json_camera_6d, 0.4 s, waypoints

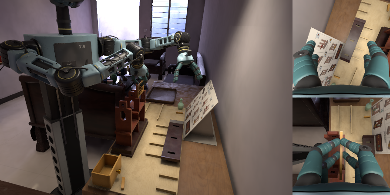R -28 -91 986, 10 52 85, 97 12 -20, 0, tips 19 -9 130, 19 5 130, -19 7 132, -19 -7 132. L 218 -101 941, 12 99 -8, -99 11 -8, 112, tips 19 66 131, 19 -66 131, -19 -67 131, -19 66 131. Base. Camera 628, 3 -92 -39
{"right": {"position": [-0.028, -0.091, 0.986], "rotation": [0.208, -0.843, 0.497, 0.973, 0.124, -0.196], "gripper": 0.000, "thumb": [0.019, -0.009, 0.130], "index": [0.019, 0.005, 0.130], "middle": [-0.019, 0.007, 0.132], "ring": [-0.019, -0.007, 0.132]}, "left": {"position": [0.218, -0.101, 0.941], "rotation": [0.068, -0.091, -0.993, -0.991, 0.109, -0.078], "gripper": 0.112, "thumb": [0.019, 0.066, 0.131], "index": [0.019, -0.066, 0.131], "middle": [-0.019, -0.067, 0.131], "ring": [-0.019, 0.066, 0.131]}, "base": [0.000, 0.000, 0.000]}

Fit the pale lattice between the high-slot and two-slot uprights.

{"right": {"position": [-0.028, -0.080, 0.990], "rotation": [0.212, -0.839, 0.502, 0.973, 0.130, -0.193], "gripper": 0.000, "thumb": [0.019, -0.007, 0.129], "index": [0.019, 0.001, 0.129], "middle": [-0.019, 0.001, 0.129], "ring": [-0.019, -0.001, 0.129]}, "left": {"position": [0.218, -0.101, 0.940], "rotation": [0.068, -0.091, -0.993, -0.991, 0.109, -0.078], "gripper": 0.112, "thumb": [0.019, 0.066, 0.131], "index": [0.019, -0.066, 0.131], "middle": [-0.019, -0.066, 0.131], "ring": [-0.019, 0.066, 0.131]}, "base": [0.000, 0.000, 0.000]}
